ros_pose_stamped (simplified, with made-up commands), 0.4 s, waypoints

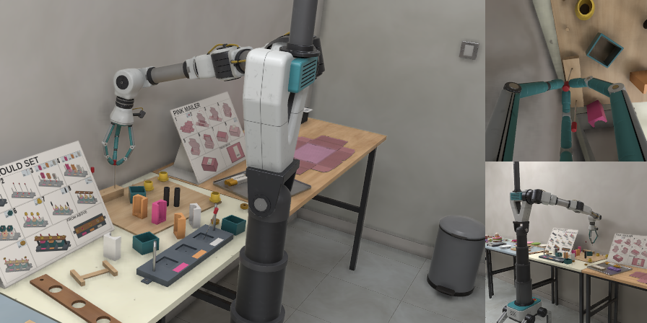R 695 -392 938, 13 5 -99, -61 79 -4, 9, tips 0 -11 199, 10 6 199, -9 5 199. Base. Camera -386 1265 1705, 32 -88 -35, -92 -38 9
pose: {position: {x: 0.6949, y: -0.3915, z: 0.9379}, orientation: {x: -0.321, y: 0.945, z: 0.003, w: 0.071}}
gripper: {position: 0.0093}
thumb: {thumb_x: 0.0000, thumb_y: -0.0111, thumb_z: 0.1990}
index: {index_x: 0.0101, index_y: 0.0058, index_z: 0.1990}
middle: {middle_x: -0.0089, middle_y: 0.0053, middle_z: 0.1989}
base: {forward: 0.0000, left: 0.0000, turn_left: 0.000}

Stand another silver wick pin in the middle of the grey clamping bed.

pose: {position: {x: 0.6946, y: -0.3916, z: 0.9489}, orientation: {x: -0.321, y: 0.945, z: 0.003, w: 0.071}}
gripper: {position: 0.0000}
thumb: {thumb_x: 0.0000, thumb_y: 0.0022, thumb_z: 0.1945}
index: {index_x: -0.0046, index_y: -0.0033, index_z: 0.1933}
middle: {middle_x: 0.0052, middle_y: -0.0036, middle_z: 0.1930}
base: {forward: 0.0002, left: -0.0001, turn_left: 0.000}
